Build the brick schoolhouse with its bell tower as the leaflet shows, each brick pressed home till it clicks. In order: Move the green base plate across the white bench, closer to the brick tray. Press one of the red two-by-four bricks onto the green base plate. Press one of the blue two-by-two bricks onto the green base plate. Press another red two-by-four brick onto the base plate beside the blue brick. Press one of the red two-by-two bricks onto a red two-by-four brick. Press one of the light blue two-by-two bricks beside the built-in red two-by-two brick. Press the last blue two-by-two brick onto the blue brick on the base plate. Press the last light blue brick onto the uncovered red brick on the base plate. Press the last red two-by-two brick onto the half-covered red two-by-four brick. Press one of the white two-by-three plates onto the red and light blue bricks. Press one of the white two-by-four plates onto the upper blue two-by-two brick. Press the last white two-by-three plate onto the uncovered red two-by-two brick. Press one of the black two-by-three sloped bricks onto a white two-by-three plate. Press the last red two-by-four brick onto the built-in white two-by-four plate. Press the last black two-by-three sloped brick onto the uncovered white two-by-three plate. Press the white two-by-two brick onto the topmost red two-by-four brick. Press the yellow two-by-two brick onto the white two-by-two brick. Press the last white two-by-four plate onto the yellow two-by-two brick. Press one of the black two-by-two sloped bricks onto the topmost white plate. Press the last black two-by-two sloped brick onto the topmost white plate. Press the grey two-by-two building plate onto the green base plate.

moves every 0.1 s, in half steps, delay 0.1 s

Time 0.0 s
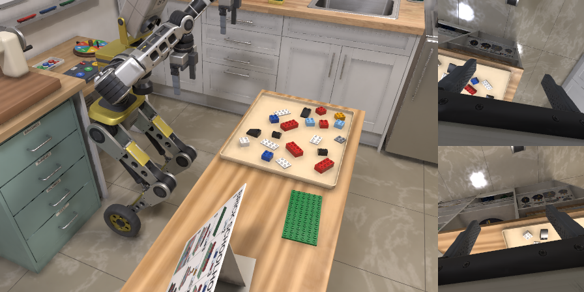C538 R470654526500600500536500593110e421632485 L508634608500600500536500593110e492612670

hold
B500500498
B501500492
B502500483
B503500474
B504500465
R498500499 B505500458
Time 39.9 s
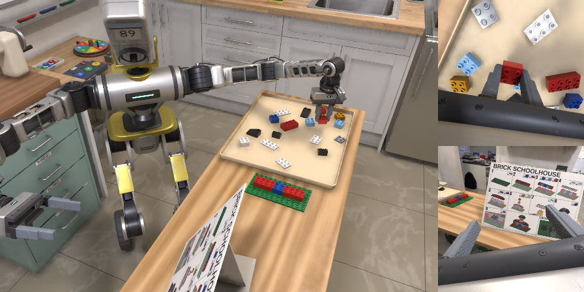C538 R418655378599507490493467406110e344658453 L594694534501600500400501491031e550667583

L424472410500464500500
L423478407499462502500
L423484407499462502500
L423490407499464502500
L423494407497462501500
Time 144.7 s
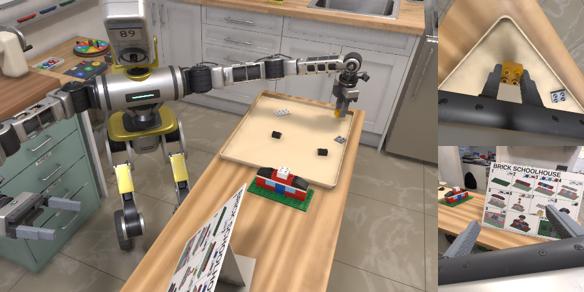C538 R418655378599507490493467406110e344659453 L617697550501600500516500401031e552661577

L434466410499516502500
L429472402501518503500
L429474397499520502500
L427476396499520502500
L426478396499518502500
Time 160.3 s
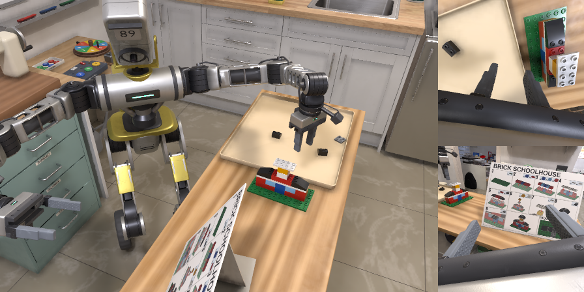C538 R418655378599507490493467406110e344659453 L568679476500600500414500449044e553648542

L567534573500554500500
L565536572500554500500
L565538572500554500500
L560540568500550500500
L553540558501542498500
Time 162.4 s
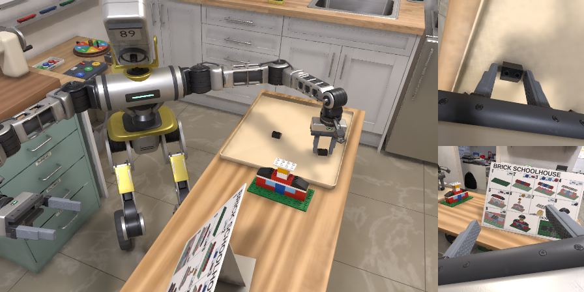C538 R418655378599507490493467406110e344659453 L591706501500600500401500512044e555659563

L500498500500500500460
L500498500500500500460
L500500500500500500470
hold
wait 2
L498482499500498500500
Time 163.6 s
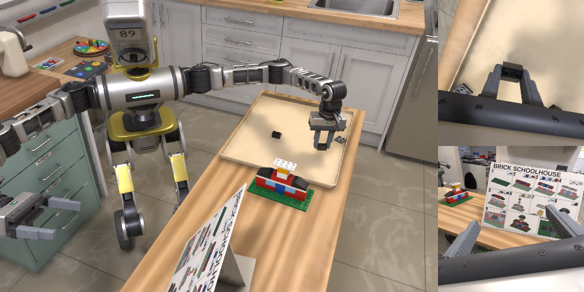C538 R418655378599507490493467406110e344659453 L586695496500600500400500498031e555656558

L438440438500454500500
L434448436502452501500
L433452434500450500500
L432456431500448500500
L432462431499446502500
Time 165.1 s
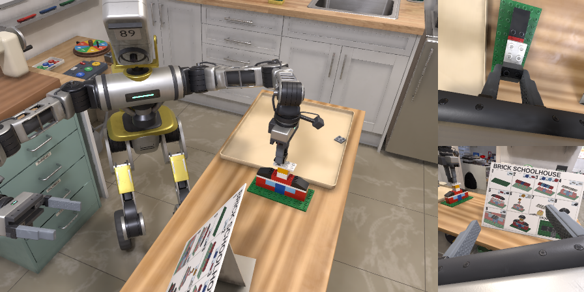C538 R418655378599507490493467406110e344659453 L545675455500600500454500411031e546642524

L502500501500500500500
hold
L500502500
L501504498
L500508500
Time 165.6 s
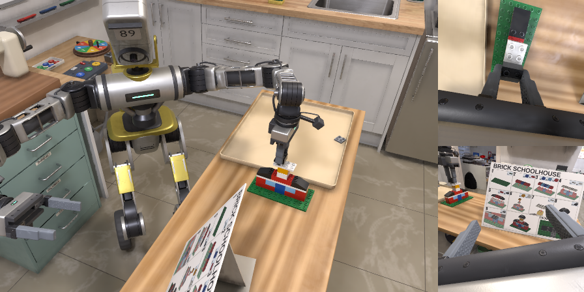C538 R418655378599507490493467406110e344659453 L545676455500600500454500411031e546642524

L498510499
L500516500
L500520500
L502524501501500498500
hold
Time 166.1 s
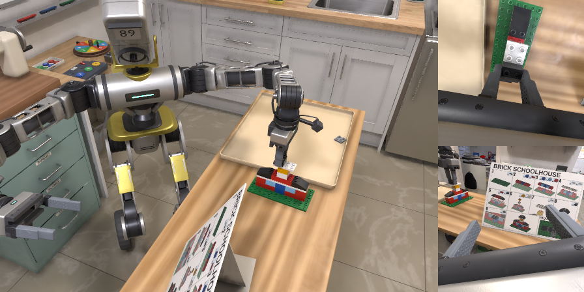C538 R418654378599507490493467406110e344659453 L544678455501600499454500411031e547643524

L503510499
L503502499
L503500499
hold
L500500500
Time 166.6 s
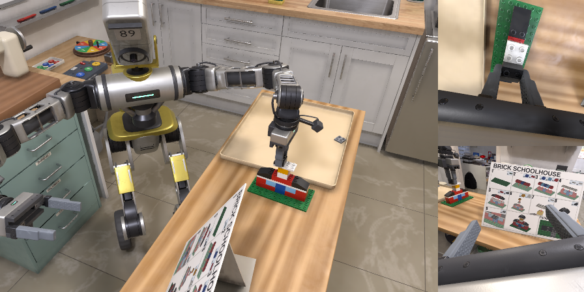C538 R418655378599507490493467406110e344659453 L545678455500600500454500411031e547643524

hold
L500500500500500500514
L500500500500500500513
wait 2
L500496500
L500480500
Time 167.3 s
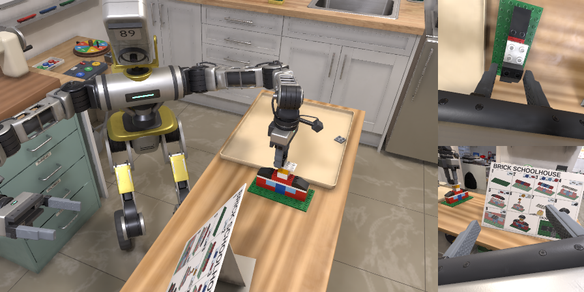C538 R418655378599507490493467406110e344659453 L545678455500600500454500411044e547643524

L499464502
L499458506500496500500e491474500
L503464514500490500500e495470511
L505478533500480500500
L506492551500468500500
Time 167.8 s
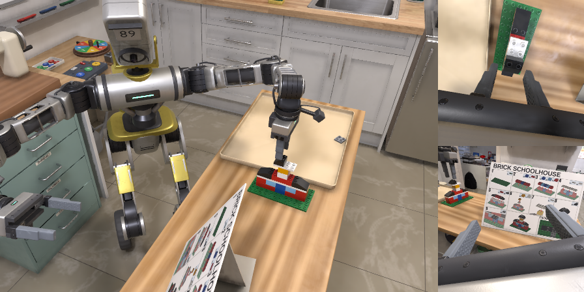C538 R418655378599507490493467406110e344659453 L545669457501600500459500409044e546638527

L510506568500456500500
L510516578500450500500
L511524585502446501500
L512526588501444503500
L512528588499442502500
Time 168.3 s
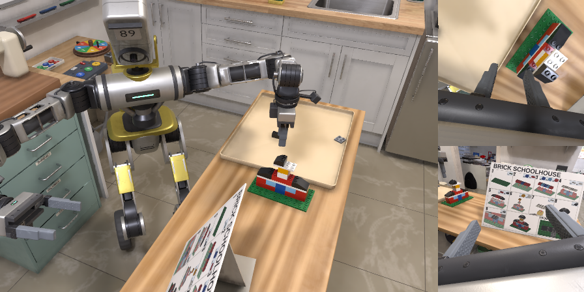C538 R418655378599507490493467406110e344659453 L548672477501600500501500400044e553645547

L512530588500442500500
L511532585502444501500
L511534585502444501500
L511534585502444501500
L511536585502444501500
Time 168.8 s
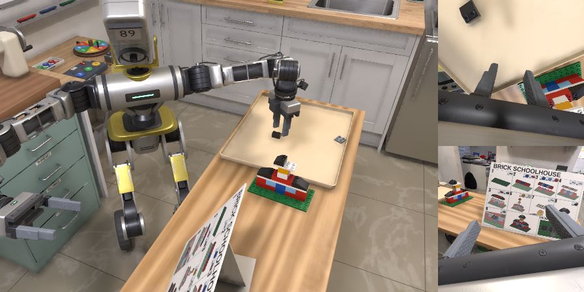C538 R418655378599507490493467406110e344659453 L551681501500600500552499415044e554657569

L511538585502444501500
L512538584500446500500
L509538574500452500500e471532572
L509536560502462501500e469516565
L506532542502474501500e475502548
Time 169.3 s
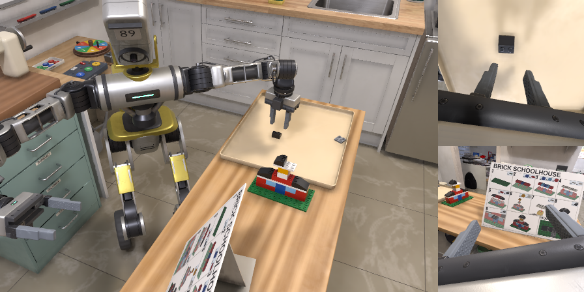C538 R418655378599507490493467406110e344659453 L553691522500600500586500449044e547667589

L502528525500484500500e481500533
L502518512e489496519
L501506503500498500500
hold
hold
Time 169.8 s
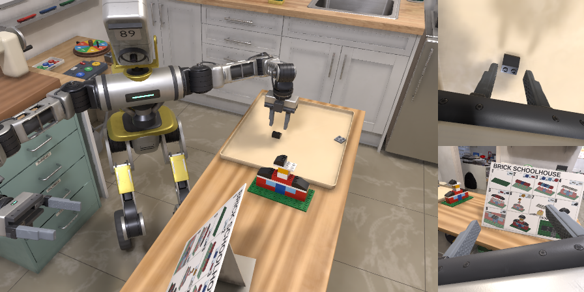C538 R418655378599507490493467406110e344659453 L554696527500600500591500459044e544667594

L500514500
L497530501e493490510
L497538501
L500536500
L500526500
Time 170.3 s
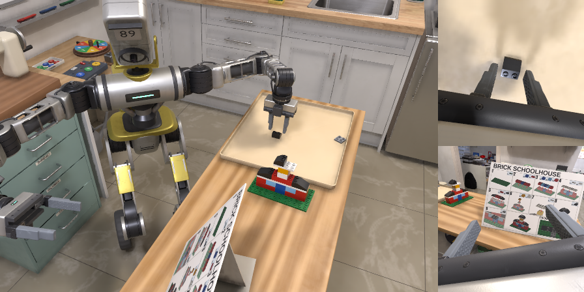C538 R418655378599507490493467406110e344659453 L554702527500600500591500458044e543665596

L500516500
L500508500
hold
hold
L500500500500500500460
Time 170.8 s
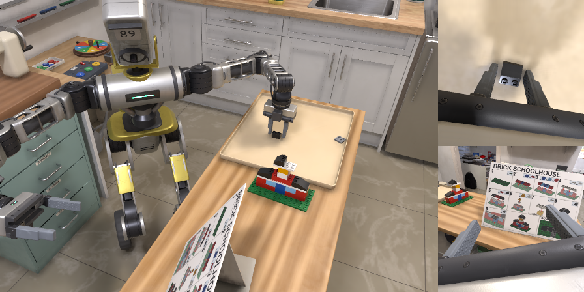C538 R418655378599507490493467406110e344659453 L554706527500600500591500458044e543665597

L500500500500500500460
L500500500500500500468
hold
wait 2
L499480497500502500500
L500460489500506500500
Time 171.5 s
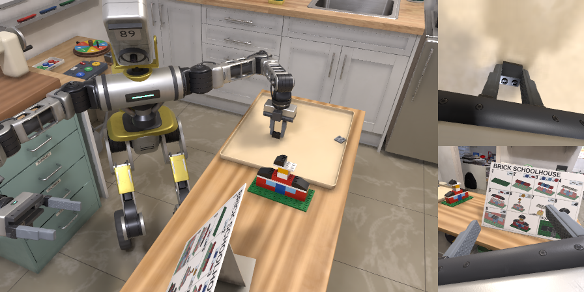C538 R418655378599507490493467406110e344659453 L554705527500600500591500458030e543665596

L500448470500518500500
L501444448500530500500
L501444428500542500500
L502448416500552500500
L502452409500556500500
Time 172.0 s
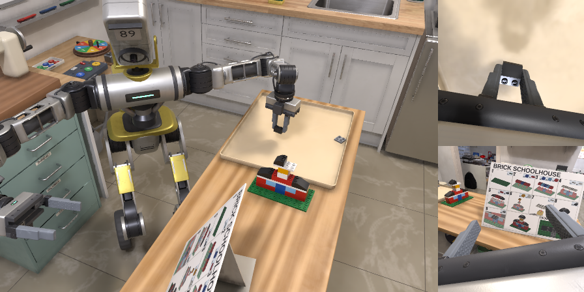C538 R418655378599507490493467406110e344659453 L554691514500600500577500436031e552661579

L501456409500556500500
L501458409498556499500
L501460409499556497500e507470405
L501462407499556497500e500466406
L501462407500556500500e492464409
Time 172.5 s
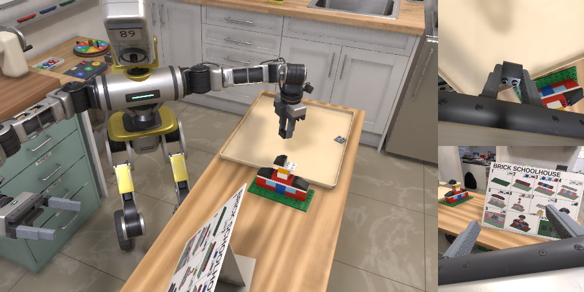C538 R418655378599507490493467406110e344659453 L554679489500600500534500406031e555654552

L501466409500556500500e485464410
L499468408498556499500e477454413
L499472408498556499500e468446423
L501474409498556499500e460444421
L502482420498550499500e459460428
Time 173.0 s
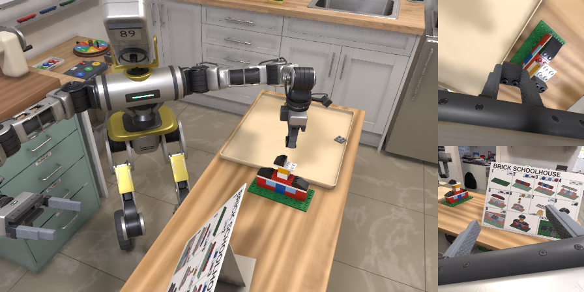C538 R418655378599507490493467406110e344659453 L554670464499600501481501402031e548641528

L501492433498540499500
L498510454498528499500
L498526471498518499500
L497534488
L494534498
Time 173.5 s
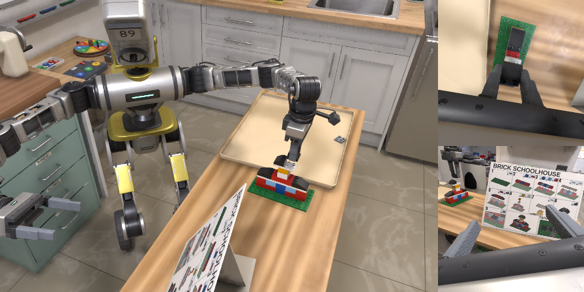C538 R418655378599507490493467406110e344659453 L553672451500600500454500411031e542640518

L497522503500500500500
hold
hold
hold
L499500502
L497502503
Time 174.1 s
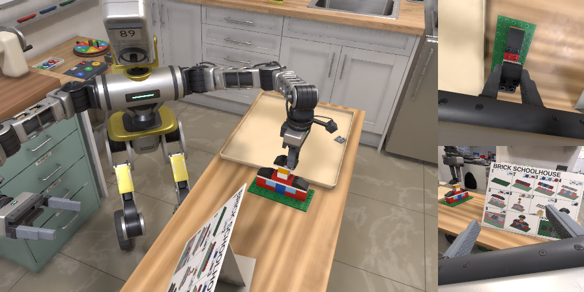C538 R418655378599507490493467406110e344659453 L552675451500600500454500411031e544642519

hold
L497504501
L497506501
L500508500
L500514500
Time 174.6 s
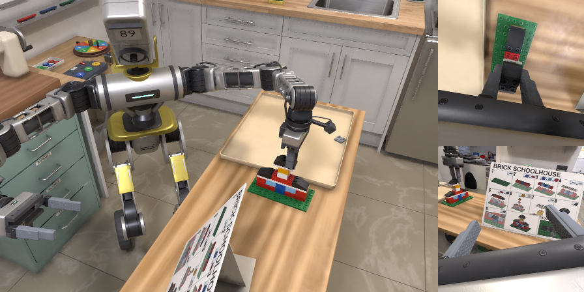C538 R418655378599507490493467406110e344659453 L552677451500600500454500411031e544642520

L500520500
L500522500
hold
L500510500
L500502500
L500500500500498500500
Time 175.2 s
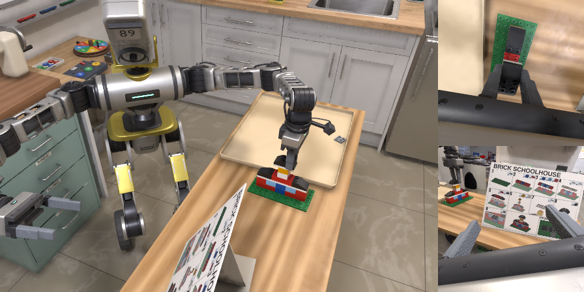C538 R418655378599507490493467406110e344659453 L552678451500600500454500411031e544643520

hold
hold
hold
L500500500500500500515
L500500500500500500514
hold
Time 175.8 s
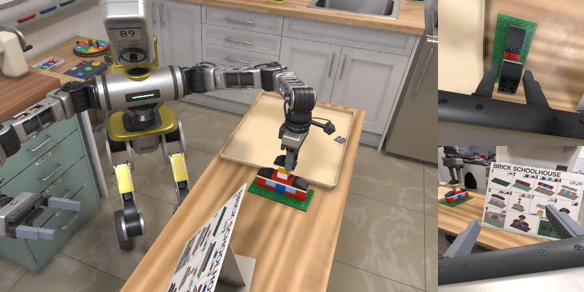C538 R418655378599507490493467406110e344659453 L552678451500600500454500411045e544643520

hold
L500498500
L500480500
L502462501
L506454507
L513458515500502500500
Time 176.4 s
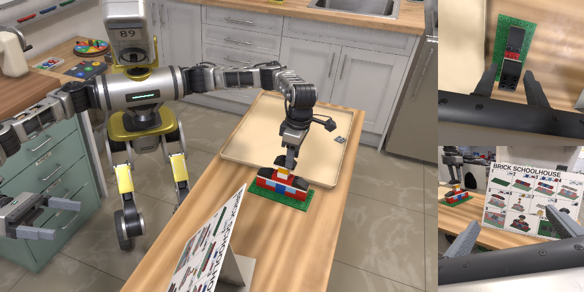C538 R418655378599507490493467406110e344659453 L552672452500600500454500411045e543640520

L529464532500506500500e504480526
L547474553500508500500e515482546
L564488574500510500500
L574500585502514501500
L577508588502514501500
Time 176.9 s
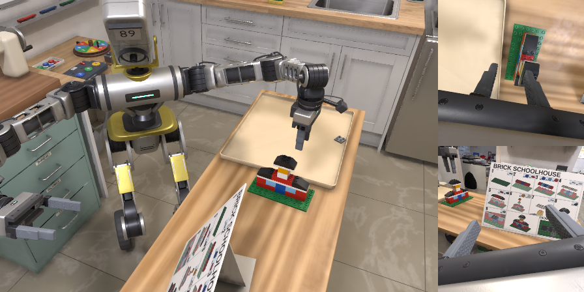C538 R418655378599507490493467406110e344659453 L564666465500600499448499414045e548638532

L576514590501514498500
L576522590501514498500
L577526588500512500500
L576530586500512500500
L575534587500514500500
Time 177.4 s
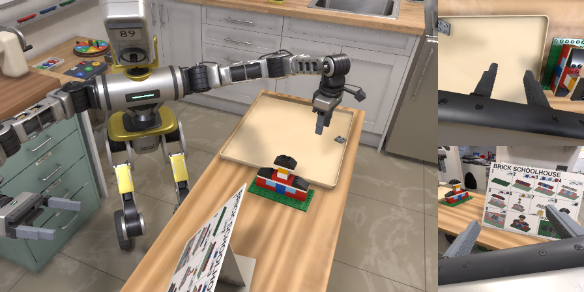C538 R418655378599507490493467406110e344659453 L585671489500600500438500422045e554645549

L574540585500514500500
L573546582501512498500
L570552581501512498500
L565558576502510501500
L553560563500508500500
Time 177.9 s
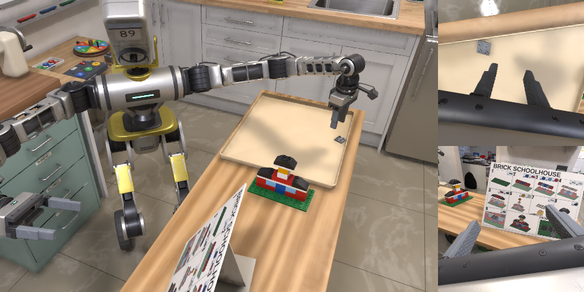C538 R418655378599507490493467406110e344659453 L604683511500600499429500430045e555652559

L543558547501508498500
L527548529
L513536515
L505520504
hold
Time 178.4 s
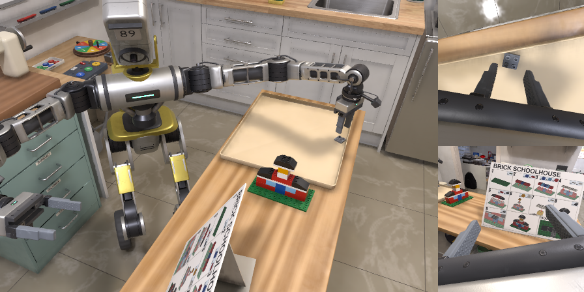C538 R418655378599507490493467406110e344659453 L612696521500600500426500433045e555656562

hold
hold
L498512499500502500460
L497524497500502500460
L499534497500500500464
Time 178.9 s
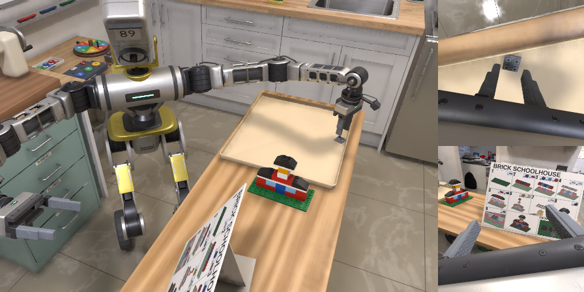C538 R418655378599507490493467406110e344659453 L612699520500600500425500434006e555657562

L498534499
L500526500
L500514500
L499506502
L497502503
